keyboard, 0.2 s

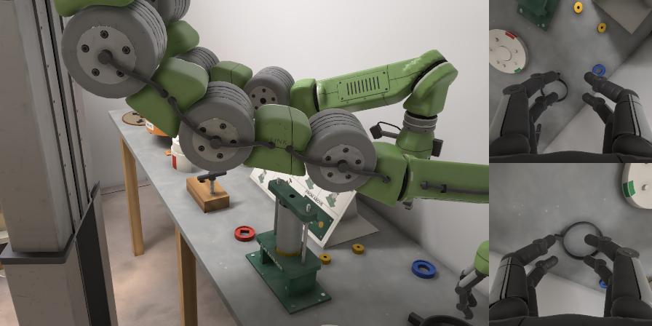R 438 595 597, 0 100 0, -83 0 56, 41, tips 19 -29 147, 18 28 146, -18 29 147, -18 -28 147. L 341 493 822, -1 100 -1, 55 1 83, 38, tips 19 27 147, 18 -27 147, -18 -27 146, -18 27 147. Base. Camera 756, 1 46 89, 100 -2 0

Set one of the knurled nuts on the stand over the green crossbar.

R> a10 f2 w11 q2 x2 thumb 0 2 0 index 0 -3 0 middle 0 -3 -1 ring 0 3 0 L> a1 f11 w9 q1
